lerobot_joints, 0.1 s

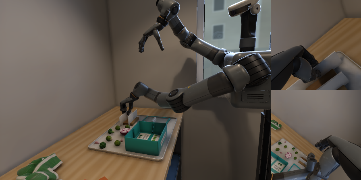R joints 115 42 -58 79 -99 102 -120, 504 51 477, 0 0 -100, 100 0 0, 96, tips 17 -13 122, 29 106 123, 6 107 125, -18 107 121. L joints 62 10 -57 59 21 -63 60, 728 -64 60, 9 -2 -100, -99 5 -10, 0, tips 17 -38 123, 24 -53 124, 6 -53 124, -13 -40 65. Torso joints 670. Base. Camera 271 928 427, 35 -92 -19, -94 -35 -6
{"right_j1.pos": 114.9, "right_j2.pos": 42.3, "right_j3.pos": -58.2, "right_j4.pos": 78.9, "right_j5.pos": -98.6, "right_j6.pos": 102.2, "right_j7.pos": -119.9, "right_grip.pos": 100, "right_thumb_x.pos": 16.8, "right_thumb_y.pos": -12.7, "right_thumb_z.pos": 121.9, "right_index_x.pos": 29.1, "right_index_y.pos": 106.0, "right_index_z.pos": 123.5, "right_middle_x.pos": 5.6, "right_middle_y.pos": 107.0, "right_middle_z.pos": 124.6, "right_ring_x.pos": -18.0, "right_ring_y.pos": 106.8, "right_ring_z.pos": 121.1, "left_j1.pos": 62.3, "left_j2.pos": 9.6, "left_j3.pos": -57.3, "left_j4.pos": 58.8, "left_j5.pos": 21.4, "left_j6.pos": -63.2, "left_j7.pos": 60.5, "left_grip.pos": 0, "left_thumb_x.pos": 16.9, "left_thumb_y.pos": -38.3, "left_thumb_z.pos": 122.9, "left_index_x.pos": 24.1, "left_index_y.pos": -53.4, "left_index_z.pos": 124.4, "left_middle_x.pos": 5.6, "left_middle_y.pos": -52.5, "left_middle_z.pos": 124.4, "left_ring_x.pos": -13.1, "left_ring_y.pos": -40.2, "left_ring_z.pos": 65.2, "t1.pos": 670.3, "forward.pos": 0.0, "left.pos": 0.0, "turn_left.pos": 0.0}

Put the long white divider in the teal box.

{"right_j1.pos": 114.9, "right_j2.pos": 42.3, "right_j3.pos": -58.2, "right_j4.pos": 78.9, "right_j5.pos": -98.6, "right_j6.pos": 102.2, "right_j7.pos": -119.8, "right_grip.pos": 100, "right_thumb_x.pos": 16.8, "right_thumb_y.pos": -12.7, "right_thumb_z.pos": 121.9, "right_index_x.pos": 29.1, "right_index_y.pos": 105.9, "right_index_z.pos": 123.5, "right_middle_x.pos": 5.6, "right_middle_y.pos": 107.0, "right_middle_z.pos": 124.6, "right_ring_x.pos": -18.0, "right_ring_y.pos": 106.8, "right_ring_z.pos": 121.1, "left_j1.pos": 62.4, "left_j2.pos": 9.6, "left_j3.pos": -57.2, "left_j4.pos": 59.0, "left_j5.pos": 21.5, "left_j6.pos": -63.4, "left_j7.pos": 60.4, "left_grip.pos": 1, "left_thumb_x.pos": 19.9, "left_thumb_y.pos": -58.2, "left_thumb_z.pos": 114.4, "left_index_x.pos": 23.1, "left_index_y.pos": -42.4, "left_index_z.pos": 120.4, "left_middle_x.pos": 5.6, "left_middle_y.pos": -42.5, "left_middle_z.pos": 119.4, "left_ring_x.pos": -13.1, "left_ring_y.pos": -40.2, "left_ring_z.pos": 62.2, "t1.pos": 670.3, "forward.pos": -0.1, "left.pos": 0.0, "turn_left.pos": 0.0}
